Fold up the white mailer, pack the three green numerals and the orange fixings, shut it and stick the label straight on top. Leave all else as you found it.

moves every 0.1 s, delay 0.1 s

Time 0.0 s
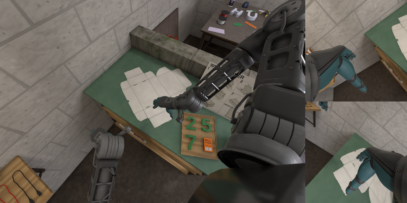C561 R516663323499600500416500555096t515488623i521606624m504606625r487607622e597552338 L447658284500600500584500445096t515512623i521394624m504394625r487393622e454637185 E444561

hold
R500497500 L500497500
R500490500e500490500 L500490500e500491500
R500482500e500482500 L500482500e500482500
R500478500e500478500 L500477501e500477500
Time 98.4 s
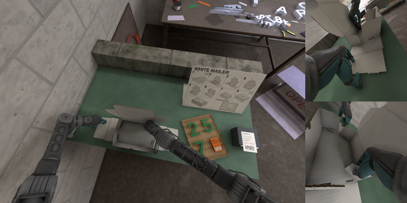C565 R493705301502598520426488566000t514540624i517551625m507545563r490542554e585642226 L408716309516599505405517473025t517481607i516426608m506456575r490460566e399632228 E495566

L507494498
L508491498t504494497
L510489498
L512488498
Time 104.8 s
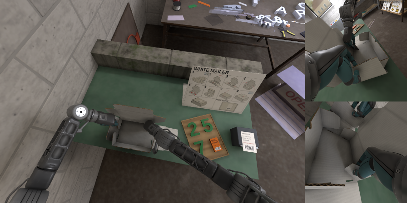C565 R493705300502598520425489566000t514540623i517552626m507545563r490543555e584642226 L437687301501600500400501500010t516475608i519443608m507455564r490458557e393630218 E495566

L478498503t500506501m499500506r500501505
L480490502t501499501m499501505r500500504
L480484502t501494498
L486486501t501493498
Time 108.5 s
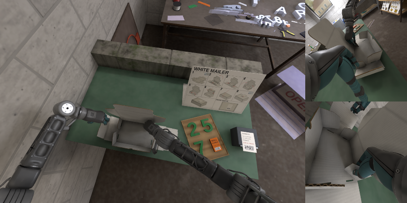C565 R493705300503598520426489566000t514540623i517552626m507545563r490543555e584642226 L425683303501600500400501500076t513531614i521440625m504441625r490460566e383622221 E495566

Le484481507
hold
hold
hold
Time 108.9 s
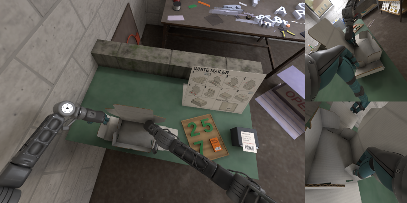C565 R493705300503598519426489566000t514540623i517552626m507545563r490543555e584642226 L425683303501600500400501500076t513531614i521440625m504441625r490460566e379617222 E495566

L494500499499493498500
L489500499499486497500
L485500499499482496500
L486500499500483496500
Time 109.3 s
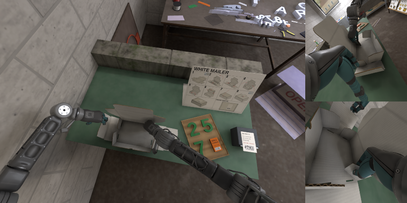C565 R493705300503598519426489566000t514540623i517552626m507545563r490543555e584642226 L422682303504600499401504487076t513531614i521440625m504441625r490460566e378616220 E495566

L486500499500483496500
L486500499500483496500
L486500499499483496500e492493484
L486500499499483496500
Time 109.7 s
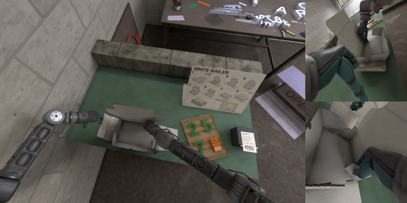C565 R493705300503598519426489566000t514540623i517552626m507545563r490543555e584642226 L417682303511599501409510460076t513531614i521440625m504441625r490460566e374614211 E495566

L485501499499483496500
L485504498499483495500
L485509499498483495500
L485514499497484494500
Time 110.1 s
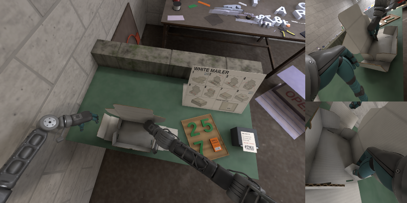C565 R493705300503598519426489566000t514540623i517552626m507545563r490543555e584642226 L411684303517599502422515439076t513531614i521440625m504441625r490460566e373612205 E495566

L487519500497485493500
L490524498496486492500
L498529498496487490500
L506531495497488489500
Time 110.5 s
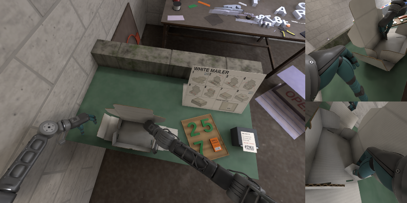C565 R493705300503598519426489566000t514540623i517552626m507545563r490543555e584642226 L408693303528596501438520424076t513531614i521440625m504441625r490460566e378618203 E495566

L520522488499491491500
L529508481501493495500
L531496480501494498500
L527489482501495500500e492488479
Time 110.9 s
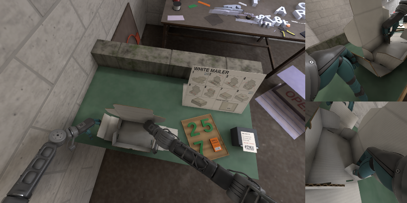C565 R493705300503598519426489566000t514540623i517552626m507545563r490543555e584642226 L419698297537593505450524417076t513531614i521440625m504441625r490460566e381621196 E495566

L523488485502495502500i500501500e490485483
L522492484503494503500i500501501e492487484
L524495484504494503500i501502501e494489485
L524496484506494503500i501501501
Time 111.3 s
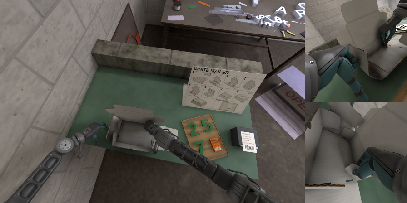C565 R493705300503598519426489566000t514540623i517552626m507545563r490543555e584642226 L428694291533594512456526414075t513531614i521441626m504441625r490460566e378616189 E495566

L524496485507494503500i501500500
R501514496 L525496485508494502500i500497500
L525494487510495502500i500494500
L523493487510496502500i499494500
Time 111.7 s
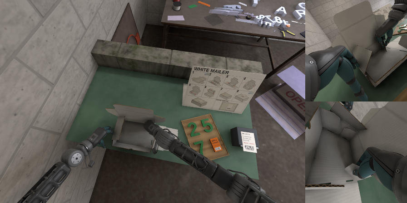C565 R493705301503598519426489566000t514540623i517552626m507545563r490543554e584642226 L438691287528593526462535415076t513531614i521440626m504441625r490460566e383618179 E495566

L520494490510497502500i499495500
L518496493510497503500i500499499
L517501495509498504500i501503499
L515505497508499504500i501507500
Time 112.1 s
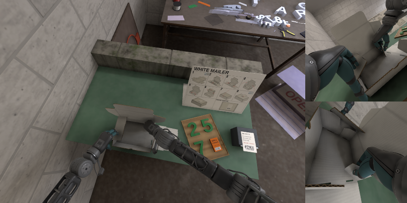C565 R493705300503598519426489566000t514540623i517552626m507545563r490543555e584642226 L446689284523589540464546419077t513531614i520437625m504441625r490460566e395623169 E495566

L510506504505500502500i502506500
L506506510i502506500
L503504514501501500500i501504500
L502503513t497499501i500499501
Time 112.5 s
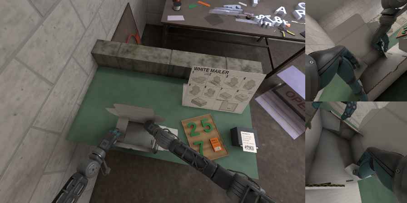C565 R493705301503598519426489566000t514540623i517552626m507545563r490543555e584642226 L449690288521587545463550421074t513532613i522446625m504441625r490460566e397626171 E495566

L502503511500500500500t495497502i498494502
L504504510t494495502i498491502
L507507510497500501500t494496501i498493501
L508511512493500503500i498494500
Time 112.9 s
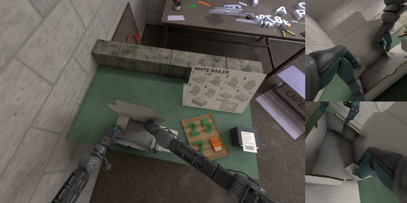C565 R493705301502598519426489566000t514540623i517552626m507545563r490543555e584642226 L449691291521587544463549421074t505529614i520441626m504441625r490460566e399628173 E495566

L508514510489499505500t503499501i500494500
L507518507486499506500
L504522504484498506500t495501498i502498502
L501526500484496506500t492501498i502500502
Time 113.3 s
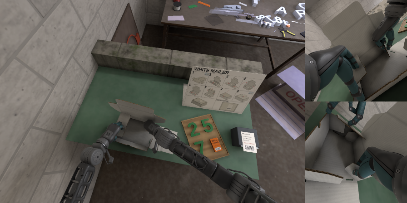C565 R493705301502598519426489566000t514540623i517552626m507545563r490543555e584642226 L450691296514594530462533414067t504527614i520449620m504441625r490460566e417637175 E495566

L498529497484494507500t494502498i502499502m499499500e528513512
L495532493484493507500t499502499i502494504m499496502e517510513
L492534491485493506500i502490505m498492504e506507513
L490536489485494506500i501489506m498491505e500504513
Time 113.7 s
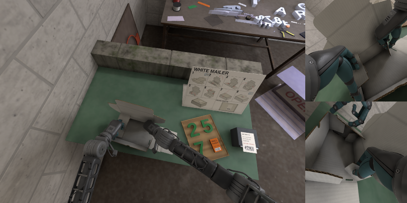C565 R493705301502598519426489566000t515540623i517552626m507545563r490543555e584643226 L451692298507599516469517406059t499525615i521455616m504445620r490460566e425641179 E495566

L488537488486494505500i500489506m499491505e498503512
L487537487488495505500i500489506m499493505e498503509
L488536485491497504500i499489506m500494505e499502505
L491534484i499490506m500495504
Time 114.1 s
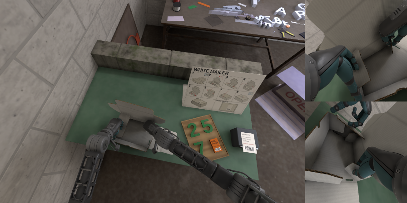C565 R493705301502598519426489566000t515540623i517552626m507545563r490543555e584643226 L449694299502600506475506403057t499525615i520458611m504447615r490460566e424642183 E495566

Li499490506m501496504
Li500490507m501497504
Li501490507m500500503
L493529483i501490507m499504502
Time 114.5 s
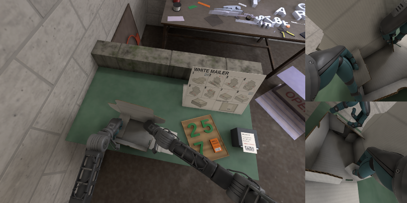C565 R493705301502598519426489566000t515540623i517552626m507545563r490543555e584643226 L448694299502600506476506403057t499525615i520458608m505447612r490460566e425642184 E495566

L492529483i501490507m499506501
Li501491506m500506500
Li501493506m500504501
Li500496505m500500503
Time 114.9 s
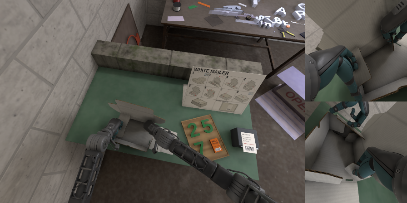C565 R493705301502598519426489566000t515540623i517552626m507545563r490543555e584643226 L447695299502600505476506403054t499525615i521457606m505455608r490460566e424642184 E495566

L495526484i500499503m500495505
L494525484i500501502m499491507
R502515492 L494525484i500503501m500491507
Li500505500m501491507
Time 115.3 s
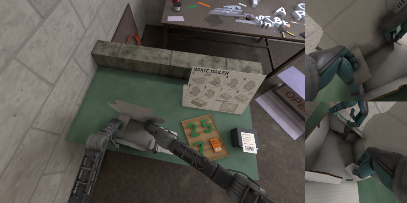C565 R493705301502598519426489566000t515540623i517552626m507545563r490543555e584643226 L447696299502600505476505403054t499525615i520459604m505454607r490460566e424642184 E495566

L495524485m501491507
L496523486i500499503m500490507
Li500494506m499492506
Li500491508m499494506
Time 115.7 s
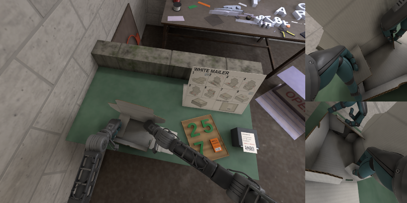C565 R493705301502598519426489566000t515540623i517552626m507545563r490543555e584642226 L446696298501600506475506403053t499525615i520463603m505451606r490460566e423642183 E495566

Li500491507m499496505
L497523486495501501500m499498504
L495526477494506501500m500500503
L493529468493512501500i500491507m500503502
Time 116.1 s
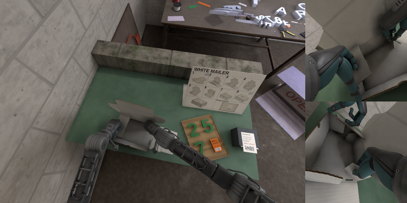C565 R493705301502598519426489566000t515540623i517552626m507545563r490543555e584642226 L446696298501600505474505404055t499526615i521461603m505450606r490460566e423642183 E495566

L492531465494517500500i501492507m501506500
L493531467495519500500i500496504m501506500
L494531470497520499500i500503501m501506500
L494530471498520498500i499506500
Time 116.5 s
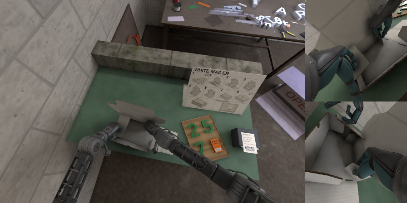C565 R493705301502598519426489566000t515540624i517552626m507545563r490543555e584643225 L444696293503600507450507414056t499526615i521456603m505453606r490460566e405636184 E495566

L495530472498520498500i499506500
L496530475497521498500i499506499e472486514
L497530477496521497500i499503501m500505500
L497529478496521497500i500500503m500505500
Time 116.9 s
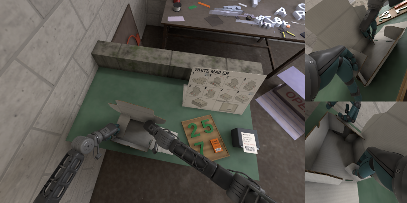C565 R493706301502598519426489566000t515540624i517552626m507545563r490543555e584643225 L442697292509599511431514429052t499526615i520464602m505453605r490460566e394631187 E495566

L497529479496521497500i501493507m500505500
L498529480496521497500i501492507
L497529481496521497500i501492507
L497529483497521497500i500492507m500500503
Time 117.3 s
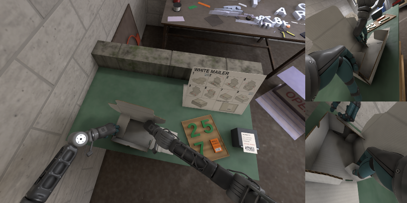C565 R493706301502598519426489566000t515540624i517552626m507545563r490543555e584643225 L441697292519598509414521453051t499526614i521463602m505456602r490460566e387627197 E495566

L496529485497521497500i500492507m500497504
L496528486498521497500i500492507m500494506
L496528488498521497500i500492507m499492507
L497527489497521496500i500493506m499491507
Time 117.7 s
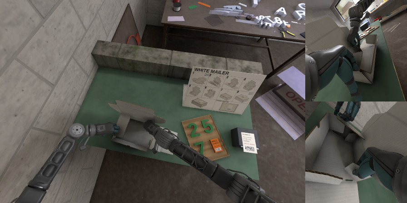C565 R493706301502598519426489566000t515540624i517552626m507545563r490543555e584643226 L440698293526596505407527476054t499526614i521459601m505455601r490460566e388628203 E495566

L497527491497520497500i500497504m499491507
L498526493498519497500i499503501m499492507
L498526494498517496500i499506500m500494506
L499525494497515495500i499506500m500496505
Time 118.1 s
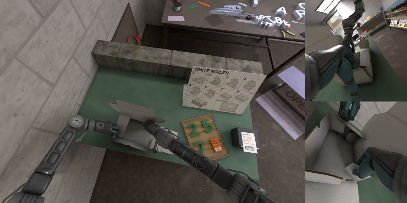C565 R493706301502598519426489566000t515540623i517552626m507545563r490543555e584642226 L439698293534594497406534501056t499526614i520457600m505452600r490460566e391630215 E495566

L501524493497510498500i500506499m500501503
Lm500505500
L502523490i500505499m500505500
L501523490498500503500i501502501m500505500
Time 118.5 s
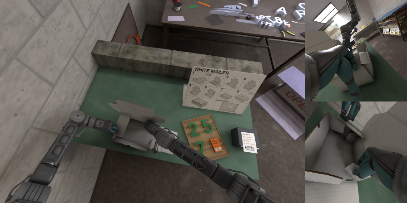C565 R493706301502598519426489566000t515540623i517552626m507545563r490543555e584642226 L439698294539592493409539512053t499526614i520464599m505452598r490460566e394630222 E495566

Li501499503m500505500
Li500495506m501505500
Lt500497501i500492507
Lt501488506i500492508
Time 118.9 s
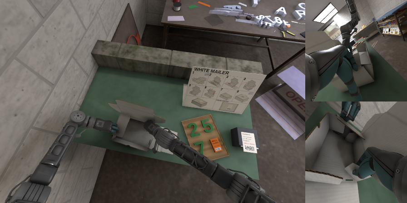C565 R493706301502598519426489566000t515540623i517552626m507545563r490543555e584642226 L439698294539592493409539512052t499525615i520464599m505453597r490460566e394630222 E495566

Lt502483507i501492507m501505500
Lt503481506i503492507m500505500
Lt505473506
Lt503475505i502492507
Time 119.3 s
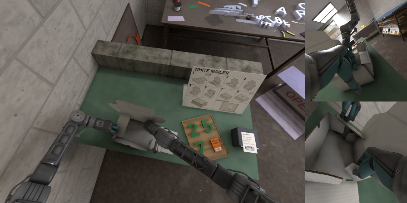C565 R493706301502598519426489566000t515540623i517552626m507545563r490543555e584642226 L439698294538592493409539512029t503501623i519461600m505453597r490460566e394630222 E495566

Lt504475503i502492507m499505500
Lt504474500
Lt504478499
Lt503487499i501495505m500505500
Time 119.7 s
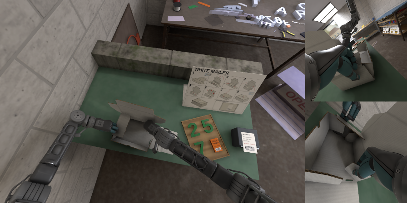C565 R493706301502598519426489566000t515540623i517552626m507545563r490543555e584642226 L439698295538592493409539512001t507472626i520460600m505454597r490460566e394630222 E495566

Lt501491499i501497505m501505500
Lt497491498i501498504
Lt497490497i500500503
R502502495499500500500t505531484i507466480 Li500501503m501504501
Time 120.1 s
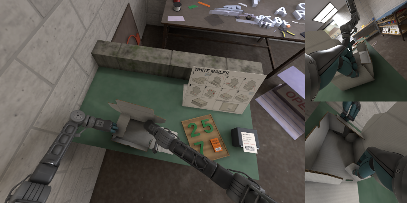C565 R493706301502598519426489566000t515540623i517552626m507545563r490543555e584642226 L439698294538592493409539512000t505468626i521460600m505454596r490460566e394630222 E495566

R503504494t505534481i508464477 Lt500488497i499501502
R502507493498499499500 Lt500487497m500503502
R502506494i508464477 Li499501502m499501503
R502505495
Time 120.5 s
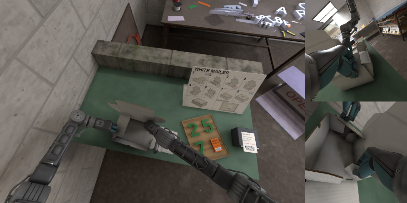C565 R493705301503598518426490566000t515540623i517552626m507545563r490543555e585642226 L439698294538592493408538511000t505468626i520461600m505455596r490460566e394630222 E495566

hold
R502505495
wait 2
R502503496
R502501497
R502501497
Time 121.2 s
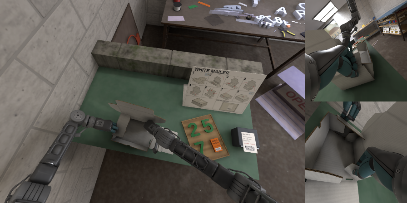C565 R493705301503598518426490566000t515540623i517551625m507545563r490543555e585642226 L439698295538592493408538511000t505468625i520461600m505455596r490460566e394630223 E495566

hold
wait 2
R502499498
R503498499
R503498500
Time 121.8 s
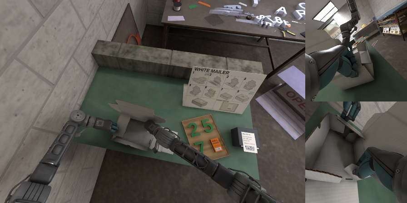C565 R494705301503598517425491566000t515540623i517551625m507545563r490543555e585642227 L439698295538592493408538511000t505467625i520461600m505455596r490460566e394630223 E495566

hold
hold
hold
R501502496
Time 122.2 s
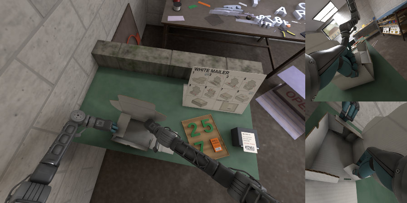C565 R494704302503598517425491566000t515540623i517551625m507545563r490543555e585642227 L439698295538592493408538511000t505467625i520460600m505455596r490460566e394630223 E495566

Lt497508501i501499503m500498505
Lt495517500m500497505
Lt495520500i500500503m500496506
Lt494525497m501496506
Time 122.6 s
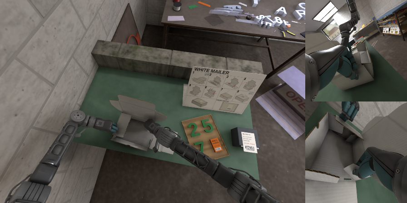C565 R494704302503598517425491566000t515540623i517551625m507545563r490543555e585642227 L439698294538592493408538511006t502478626i521460601m504454597r490460566e394630223 E495566

Li499501502
Lt497512497i499502501m500497505
Li500503501m500498505
Lt500501500i500504501m500499504
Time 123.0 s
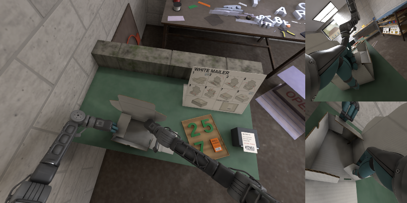C565 R494704302503598517425491566000t515540623i517551625m507545563r490543555e585642227 L439699294538592493408539511028t497499623i520460601m505453598r490460566e394630223 E495566

Lt500499500m500500503
Li501502502m500501503
Lt499503499i500500503m500501503
Lt500502500i500498504m500502503
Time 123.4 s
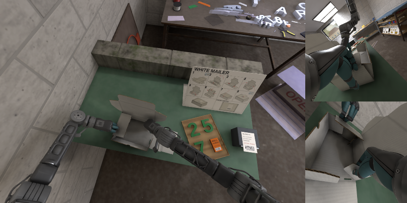C565 R494704302503598517425491566000t514540623i517551625m507545563r490543555e585642227 L439698294538592493409539511027t496500623i521463601m506454598r490460566e394630223 E495566

Lt500502500i499496505
L499521491t500502499i500494506
L494516492499502502500i501492507
L488509494500503501500i502491507
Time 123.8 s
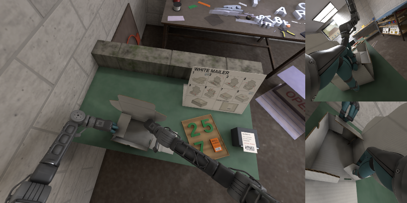C565 R494704302503598517425491566000t514540623i517551625m507545563r490543555e585642227 L438698294538592493409539513031t496503622i520460603m505453600r490460566e394630223 E495566

L484502495499501500500t500498501i502492507m500503502
L484496497498497500500i500495505m500505500
L486491500498492499500t500499500i499500502m500505501
L489487504498490498500t500501500i499506500m500500504
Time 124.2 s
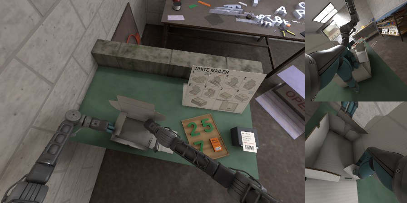C565 R494704301503598517425491566000t514540623i517551625m507545563r490543555e585642228 L433696294539592493409539509032t496502623i520453610m505456602r490460566e392628222 E495566

L493491503499493499500t500502499m500496505
Li500506499m500494506
Li500500502m500493507
Lt501496501i500496504m500492506
